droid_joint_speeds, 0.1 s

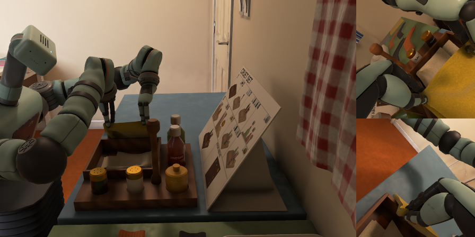R joints 114 61 -50 112 141 -91 20, 477 -37 127, 0 -3 -100, 0 100 -3, 0, tips 13 30 105, 18 41 105, 4 42 105. L joints 118 42 -54 78 137 -93 3, 590 -37 127, 0 -4 -100, 0 100 -4, 0, tips 12 -30 105, 17 -41 105, 4 -40 106. Torso joints 45. Base. Camera 693 -909 482, 0 93 -37, 100 -1 -2

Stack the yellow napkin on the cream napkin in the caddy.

[-0.19, 0.26, 0.07, 0.18, 0.03, -0.03, -0.14, 1.00, 0.000, 0.000, 0.000, 0.000, 0.000, 0.000, 0.000, 0.000, 0.000, -0.05, -0.21, -0.01, -0.07, -0.23, 0.21, -0.04, 1.00, 0.000, 0.000, 0.000, 0.000, 0.000, 0.000, 0.000, 0.000, 0.000, 0.000, 0.000, 0.000, 0.00]
